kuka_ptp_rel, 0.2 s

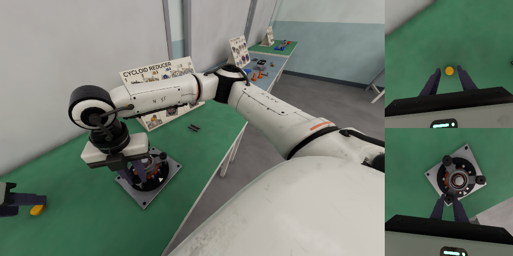R joints 91 18 -86 104 -88 94 109, 391 -24 83, 0 0 -100, -39 -92 0, 25. L joints 82 59 -85 108 -108 74 42, 524 267 44, 34 -5 -94, -16 -99 0, 53. Torso joints 339. Base. Camera 138 -49 464, 60 -44 -67, -59 -81 0

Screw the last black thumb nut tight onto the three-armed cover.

R: PTP_REL {A1 0.25, A2 0.31, A3 -0.22, A4 0.47, A5 -0.03, A6 -0.49, A7 25.40}
R: GRIP(12.6)
